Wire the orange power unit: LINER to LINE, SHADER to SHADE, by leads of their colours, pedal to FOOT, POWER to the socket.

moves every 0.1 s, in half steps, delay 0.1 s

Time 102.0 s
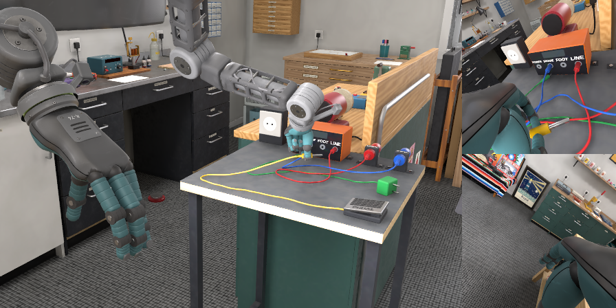C520 R464566373500600500581500442096t515488623i521606624m504606625r487607622e362487358 L554613563517598504523499403001t517465606i519443609m507455562r490457555e474544579

L518500543501462498500e521512483
L518500543501462498500e521512483
L518500543499462497500
L518500543498462499500
L520500544498464499500
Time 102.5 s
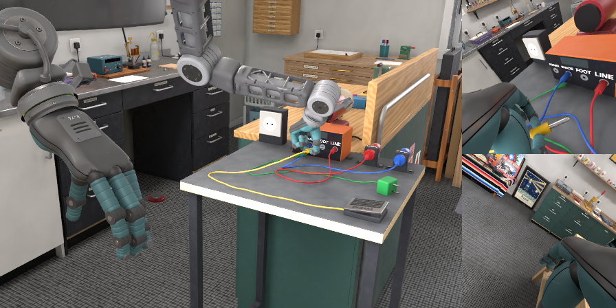C520 R464566373500600500581500442096t515488623i521606624m504606625r487607622e362487358 L559613574517598509555498417001t517465606i519443609m507455562r490457555e479548574

L520502544501464498500
L518508543501466498500
L517516540501470498500
L515522540501474498500
L515524540501478498500
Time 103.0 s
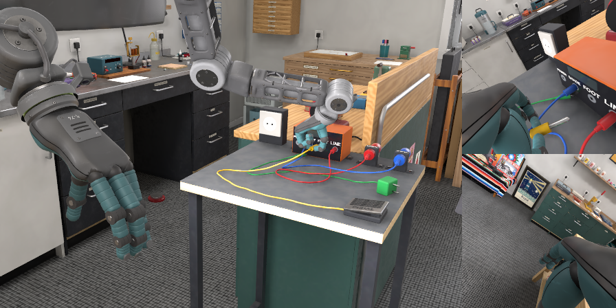C520 R464566373500600500581500442096t515488623i521606624m504606625r487607622e362487358 L563616586515598513578497437001t517465606i519443609m507455562r490457555e487550569

L516524538498478499500e536494494
L516522533498480499500e535492496
L514520528501484498500
L506512516
L500504504500498500500
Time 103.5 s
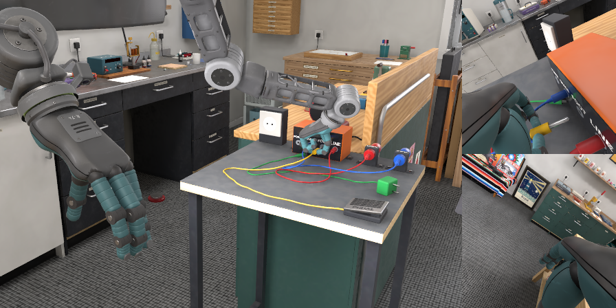C520 R464566373500600500581500442096t515488623i521606624m504606625r487607622e362487358 L567622594513598515588496452001t517465606i519443609m507455562r490457555e497549567

hold
hold
L504500506499496502500
L508500512497494503500
L511500516
L509500515
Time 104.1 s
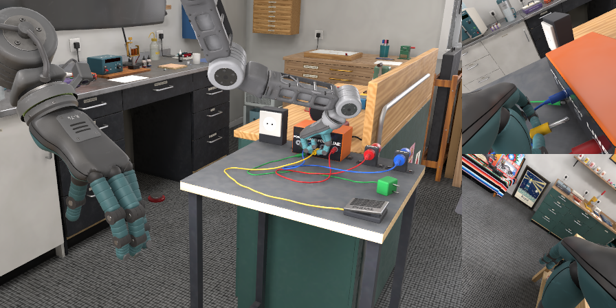C520 R464566373500600500581500442096t515488623i521606624m504606625r487607622e362487358 L567622596511598514589496454001t517465606i519443609m507455562r490457555e499549566

L509500515
L511498516
L508498512
hold
hold
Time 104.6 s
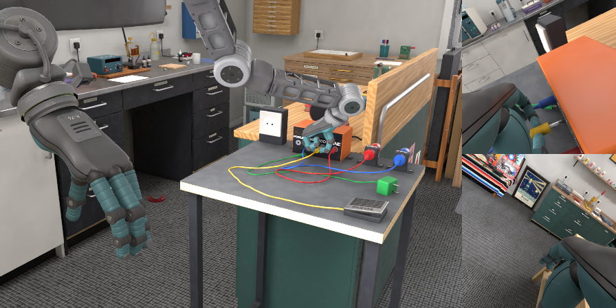C520 R464566373500600500581500442096t515488623i521606624m504606625r487607622e362487358 L569622599511598514589496454001t518465606i519443609m507455562r490457555e502547567

hold
L503500503
L507500510
L510498513
L510498513t502489495i502512493
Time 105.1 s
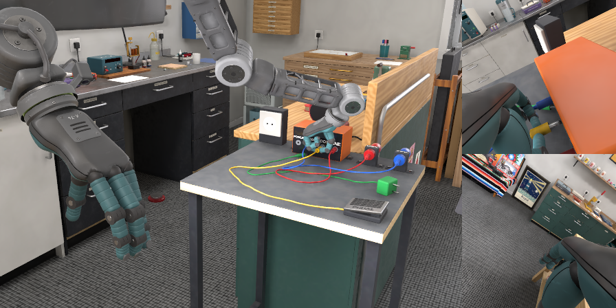C520 R464566373500600500581500442096t515488623i521606624m504606625r487607622e362487358 L570622601511598514589496454001t517465606i519443609m507455562r490457555e503547567

L508496508t501496499i500505498
L502496501t500501500i500499500
L493498490t501503500i501498499
L488498484t501497499i501505497m500502512r500503511
L488500484t501490496i502511494m500502510r500503508
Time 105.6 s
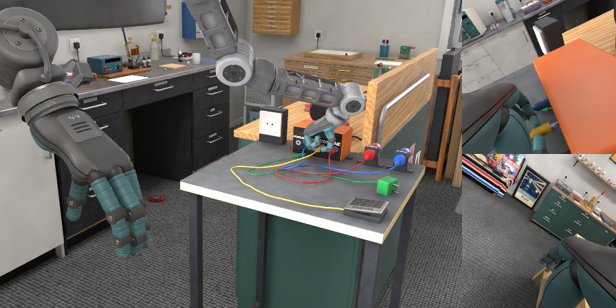C520 R464566373500600500581500442096t515488623i521606624m504606625r487607622e362487358 L571621601511598514589496454004t517467606i519441609m507455562r490457555e503547567

L492500488t501485493i502515492m500500504r500501503
Lt502482490i503517490m500500497r500500497
Lt502479487i503519487
Lt503476484i503521484m500500497r500500497
Lm500500497
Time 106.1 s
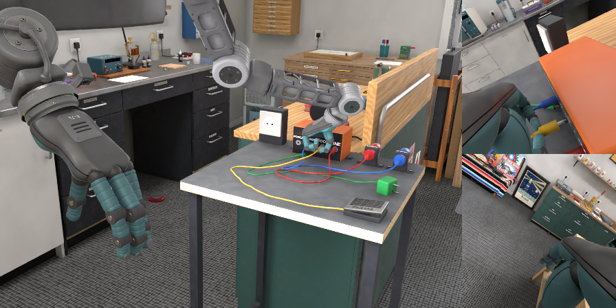C520 R464566373500600500581500442096t515488623i521606624m504606625r487607622e362487358 L569622598511598514589496454000t517463606i519446607m507457568r490460560e501548567

Lt504478485i505520485m500500497r500499497
L507494505t504476483i505522483m500500497
L509492508t505473479i506524479m500499498r500499498
L511490514t506472477i507526477m500499498r500499499
L515488520m500499499r500499499
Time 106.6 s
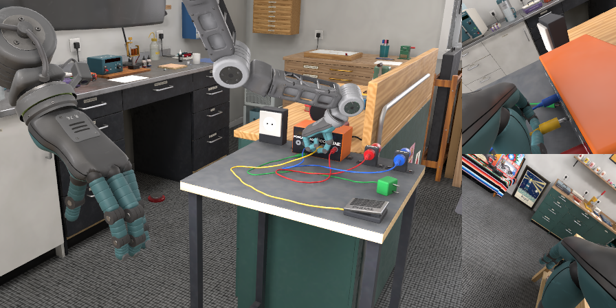C520 R463566373500600499581500442096t515488623i521606624m504606625r487607622e362487358 L569622598511599513589496454000t517461605i519446607m507456564r490458556e502548566

L521486527t506473478m500499499r500499499
L524486530
L526486535t507474479i508529475
L527484538
L522486534
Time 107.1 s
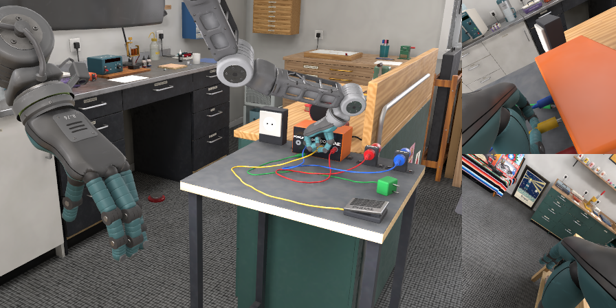C520 R463566372500600499581500442096t515488623i521606624m504606625r487607622e362487358 L571622600510599513589497455000t516458604i518444609m507455563r490457555e505546567

L518488530
hold
hold
L509490515
L505494509
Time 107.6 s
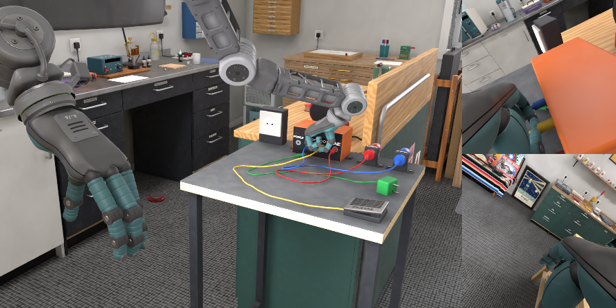C520 R463566372500600499581500442096t515488623i521606624m504606625r487607622e362487358 L571622601511599513589496455000t516458604i518444609m507455563r490457555e506546567

L500496500
L498500495500500500500
L496500494
hold
hold
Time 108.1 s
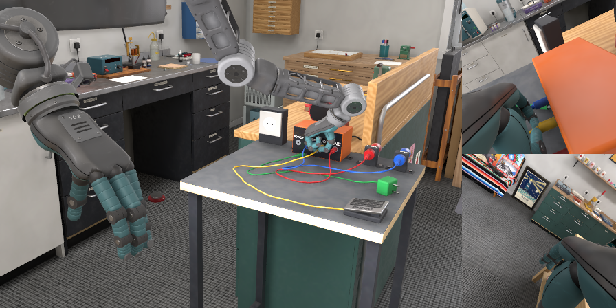C520 R464566373500600500581500442096t515488623i521606624m504606625r487607622e362487358 L571622601511598514589496455000t517458604i518444609m507455563r490457555e505547566

Lt505476480i508529474
L497500497t504482487i506523482m500501502r500501502
Lt501496497i502509493m500501506r500501505
Lt500507502i500496498m500503508r500504507
Lt500509503i500494499m500500506r500502507
Lt500508502m500500503r500500506
Li499497500m500500502
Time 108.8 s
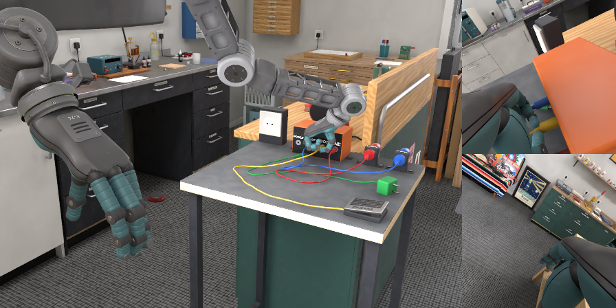C520 R464566373500600500581500442096t515488623i521606624m504606625r487607622e362487358 L571622601511598514589496455000t518462605i518442607m507458570r490460562e504547566

Li499500500m499500503
Li500501500
Lt500504502
Lt500505502m500499501
hold
Lt500505502
L504500495
L501486492t500505502
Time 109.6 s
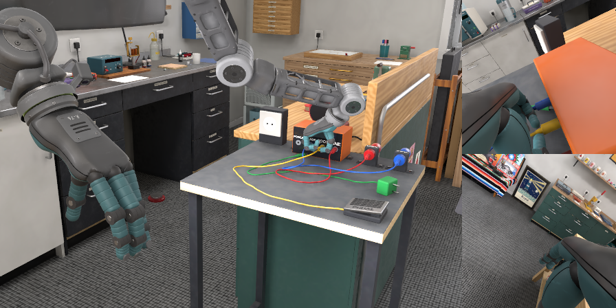C520 R464566373500600500581500442096t515488623i521606624m504606625r487607622e362487358 L570622601511598514589496455003t518466606i518439608m506456574r490459566e504547566

L497470488e484500512
L485454478t500501500e469502517
L474446475502504501500t500497499
L464458482502516501500
L455478498501528503500t500495499i500505500
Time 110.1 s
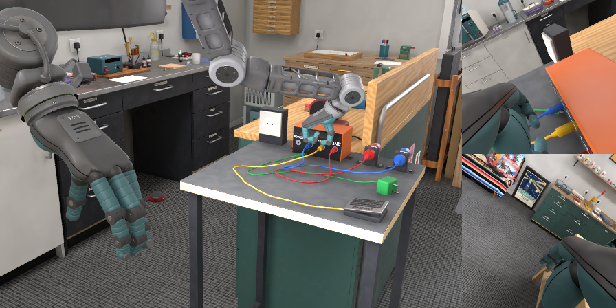C520 R464566373500600500581500442096t515488623i521606624m504606625r487607622e362487358 L568613597512598514589496454007t518469607i518439608m506456574r490459566e497548569

L450494509501536503500
L453500512500538500500t500497500i501505500
L453502512500536500500t500498500i501505500
L455504513502536501500t500498500i501505500
L455510513502536501500t500498500e435470535
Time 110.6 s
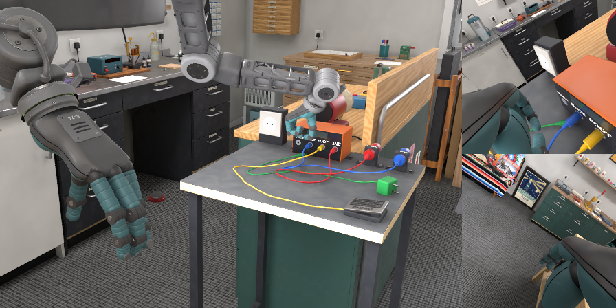C520 R464566373500600500581500442096t515488623i521606624m504606625r487607622e362487358 L556610598515598511571498429000t518464607i519445608m506456574r490459566e478546577

L455514513500536500500t500497500
L454518515500536500500t500496500
L455520513502536501500t500495500
L456522511502536501500t500498498i500503498
L458520512502534501500t501494496i501507496m500500497r500500497
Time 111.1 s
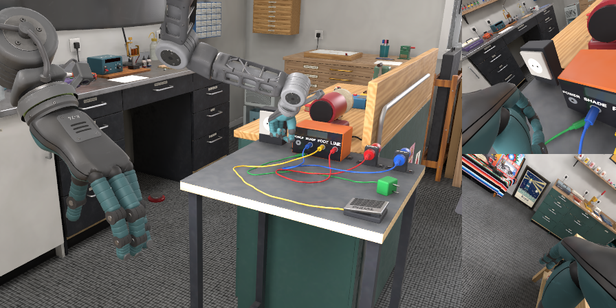C520 R464566373500600500581500442096t515488623i521606624m504606625r487607622e362487358 L544614601517598507544499410000t518460607i520448608m506456574r490459566e462538585

L467516512500526500500t500498498i500504498e463466519
L477512507500518500500m500500497r500500497
L490506502500510500500t500498499m500500497r500500497
L496502500t500498499i500502499m500500497
Lr500499498
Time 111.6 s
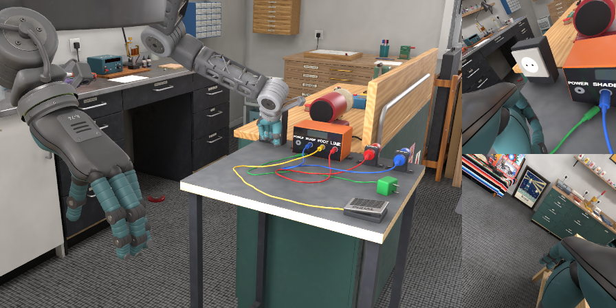C520 R464566373500600500581500442096t515488623i521606624m504606625r487607622e362487358 L537617603518598504523500403000t517460606i519449608m506456570r490459562e453531588

Lt501499499
Li501501499
hold
L508506501t500498499
L520518504501500498500
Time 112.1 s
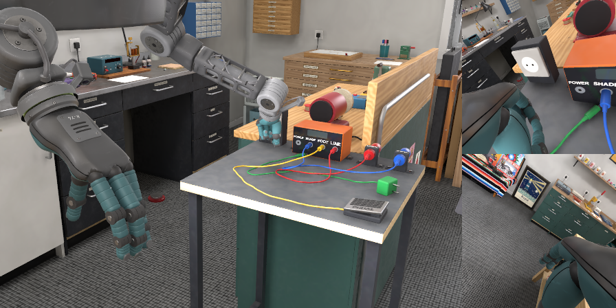C520 R464566373500600500581500442096t515488623i521606624m504606625r487607622e362487358 L537617603518598504523500403000t518461606i520449608m506456569r490458560e453530588

L532528507
L539536511
L535536509i500502499
L524534506
L512530503e522510494
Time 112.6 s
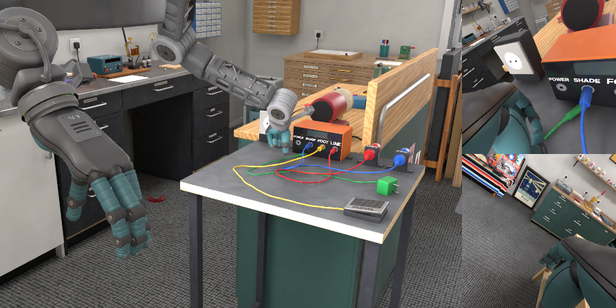C520 R464566373500600500581500442096t515488623i521606624m504606625r487607622e362487358 L545626606519598505523500403000t518461606i520449608m506456569r490458560e461536586

L504526502
L490518502501500498500
L468510503t501493496i501507496
L449506502t503482488i503516489
L436506500t505472478i505523479m500500498r500500499
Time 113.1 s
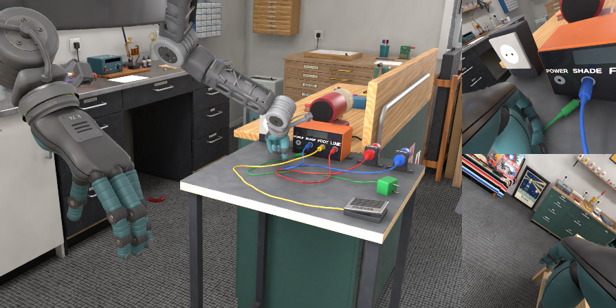C520 R464566373500600500581500442096t515488623i521606624m504606625r487607622e362487358 L543630606520598505523500403000t518461606i521451606m506456569r490458560e462537585

L434506497t505471476i505524476m500500497r500499497e455482504
L432506492i506525476m500500497
L437504490t505474479i505522479m500500499r500500499
L447498487t502489491i502508491m500500502r500501503
L463484490t501507500i499489499m500500507r500501505
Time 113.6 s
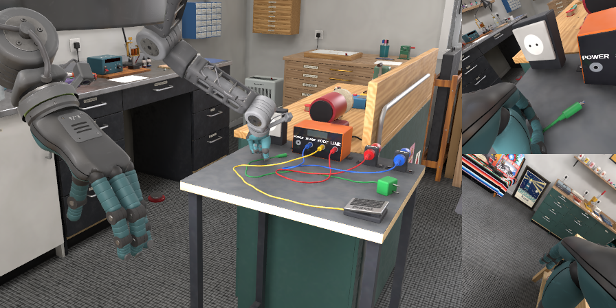C520 R464566373500600500581500442096t515488623i521606624m504606625r487607622e362487358 L528629605520598505523501403000t517459606i520450607m506456566r490458558e450533585

L483462495t500515502i497481501r500501506
L498448499t500515502m500500505r500501505e471488496
L500450500t499510502e469500482
L498466499t500504500m500500502e476504481
L500484500e490502489
